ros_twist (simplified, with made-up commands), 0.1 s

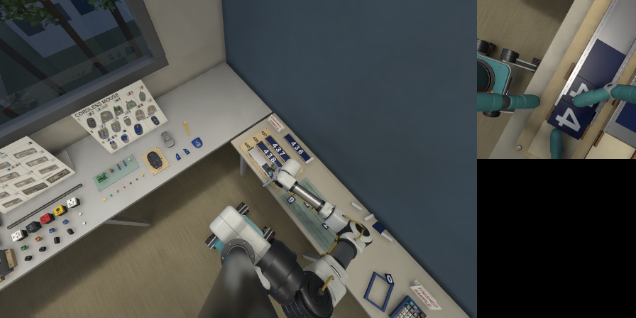R 379 106 -11, -7 18 -98, 98 -18 -10, 46, tips 0 -29 167, 26 15 168, -26 14 167. Base. Camera 20 34 1145, 26 25 -93, 69 -72 0

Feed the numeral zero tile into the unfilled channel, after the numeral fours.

twist: {linear: {x: 0.021, y: 0.081, z: -0.001}, angular: {x: 0.00, y: 0.00, z: 0.00}}
gripper: {position: 0.046}
thumb: {thumb_x: 0.000, thumb_y: 0.000, thumb_z: 0.000}
index: {index_x: 0.000, index_y: 0.000, index_z: 0.000}
middle: {middle_x: 0.000, middle_y: 0.000, middle_z: 0.000}
cmd_vel: {linear: {x: 0.000, y: 0.000}, angular: {z: 0.00}}
